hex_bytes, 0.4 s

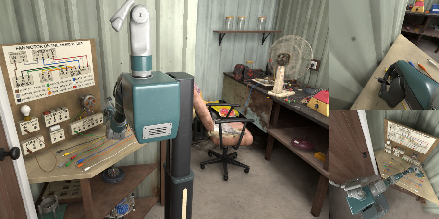R -318 688 1556, -26 83 49, 95 11 31, 1, tips 18 34 106, 18 57 108, 6 44 64, -10 41 57, -22 41 52. Base. Camera 1520, 0 35 94, 100 0 0

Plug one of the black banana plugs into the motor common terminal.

59F55D5519C085E75BFE78118297E480F7CA7E28008008008058167F67FB80F7F3800800800
